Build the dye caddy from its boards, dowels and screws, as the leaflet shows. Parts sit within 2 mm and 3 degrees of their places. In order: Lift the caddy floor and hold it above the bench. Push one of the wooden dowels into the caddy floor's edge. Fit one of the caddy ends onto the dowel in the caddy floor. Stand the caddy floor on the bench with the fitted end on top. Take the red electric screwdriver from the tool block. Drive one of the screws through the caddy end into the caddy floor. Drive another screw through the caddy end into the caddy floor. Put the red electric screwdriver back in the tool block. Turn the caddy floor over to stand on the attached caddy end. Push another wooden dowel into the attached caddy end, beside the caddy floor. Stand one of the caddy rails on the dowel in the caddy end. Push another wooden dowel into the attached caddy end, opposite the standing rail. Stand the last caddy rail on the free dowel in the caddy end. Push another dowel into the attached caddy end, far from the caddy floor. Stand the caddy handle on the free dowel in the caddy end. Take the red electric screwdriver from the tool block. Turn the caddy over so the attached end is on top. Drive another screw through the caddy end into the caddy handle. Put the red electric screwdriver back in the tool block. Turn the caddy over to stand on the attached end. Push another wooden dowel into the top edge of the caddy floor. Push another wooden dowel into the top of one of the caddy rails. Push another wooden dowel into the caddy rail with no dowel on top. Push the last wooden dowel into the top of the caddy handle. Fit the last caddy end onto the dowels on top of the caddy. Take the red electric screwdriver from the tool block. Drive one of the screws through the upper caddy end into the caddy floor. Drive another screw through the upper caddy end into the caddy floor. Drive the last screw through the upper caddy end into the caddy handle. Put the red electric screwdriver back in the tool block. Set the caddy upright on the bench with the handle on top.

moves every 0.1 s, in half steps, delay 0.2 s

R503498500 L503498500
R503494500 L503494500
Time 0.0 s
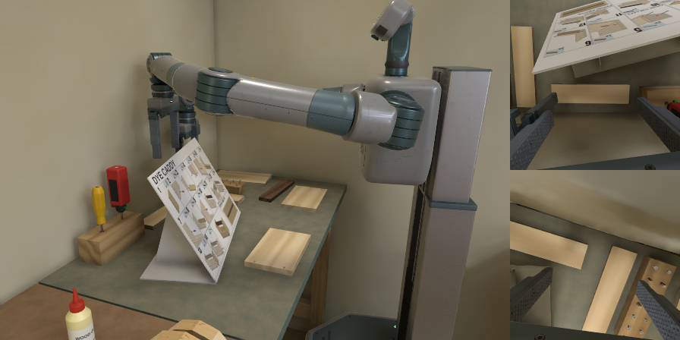C517 R440604588500600500521500598128e511546635 L430577548500600500479500402128e480521480

R503486500e498490493 L503488500e498492509
R503474500e498478493 L503474500e500480507
R503462500e498464493 L503462500e500466507
R503452500e498454493 L504450498e500458507
R503440500e498446493 L504440498e500448510
R503432500e496442492 L503432500e502444511
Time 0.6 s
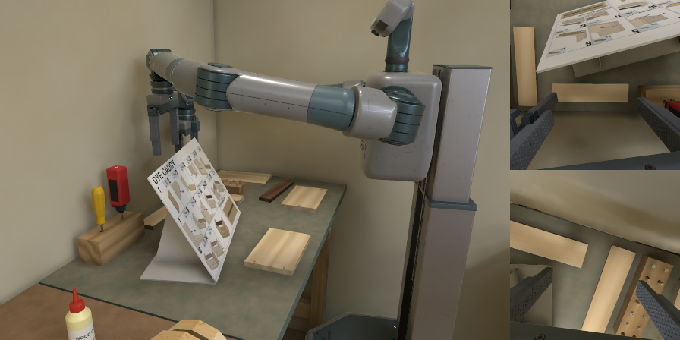C517 R440600588500600500521500598128e511543635 L430574549500600500479500402128e480518480

R503436500e498446493 L503436500e502448511
R503444500e498452493 L503446500e500454510
R503452500e498456493 L503454500e498458509
R503448500e498452493 L503450500e498454509
R503446500e498448493 L503444500e498450509
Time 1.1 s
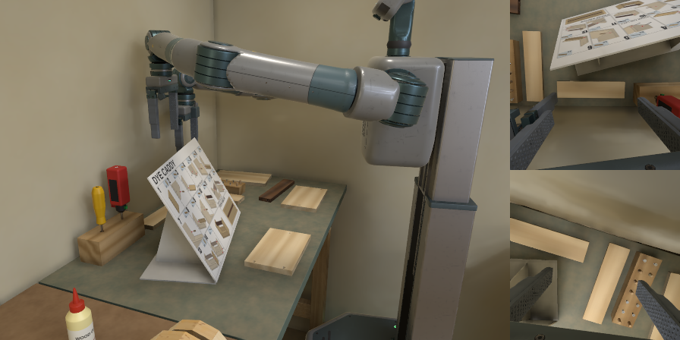C517 R440587588500600500521500598128e511531635 L430561548500600500479500402128e480506480

R503442500e498446493 L503442500e498448509
R503444500e498446493 L503442500e498448509
R503442500e496446492 L503442500e500448510
R503446500e496450492 L503446500e500452510
R503448500e496452492 L503448500e500454510
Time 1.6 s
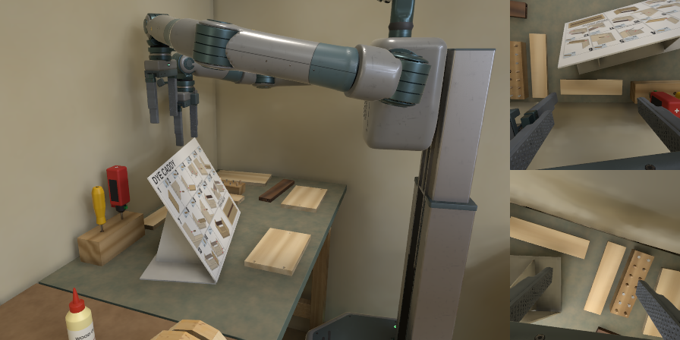C517 R440576588500600500521500598128e511519635 L430549548500600500479500402128e480494480

R503450500e496454492 L503450500e498456509
R503448500e498450493 L503448500e498452509
R503446500e498448493 L504446498e500450507
R503446500e498448493 L504446498e500452507
R503446500e496450492 L504446498e498452509
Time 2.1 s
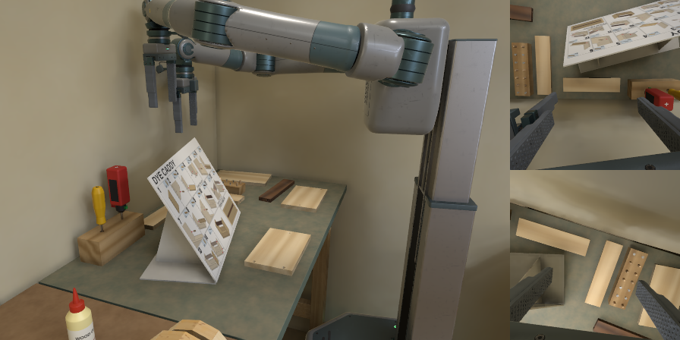C517 R440565588500600500521500598128e511508635 L430538549500600500479500402128e480483480

R503452500e496452492 L503452500e498454509
R503460500e498460493 L503462500e498460509
R503474500e499470494 L503474500
Re499486494
hold
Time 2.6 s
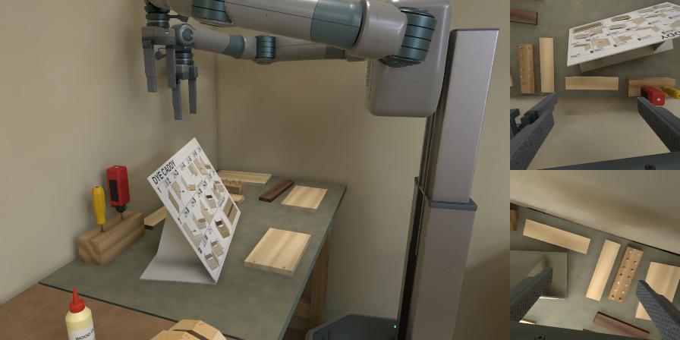C517 R440554588500600500521500598128e511497635 L430527548500600500479500402128e480471480

hold
hold
B500503501
B501511502
B502522504
